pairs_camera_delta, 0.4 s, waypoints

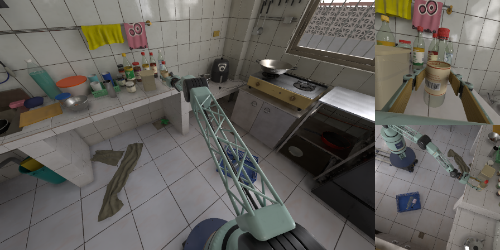R -235 -525 1329, -49 -53 69, 87 -34 35, 77. Base. Head -4 44. Camera 1450, 0 -72 -69

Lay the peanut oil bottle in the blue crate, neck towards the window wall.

position x=+21 y=+11 z=-42 rotation rx=+0.0 ry=+0.0 rz=+0.0 grip=-5 | base forward=+0 left=+0 turn_left=+0.0
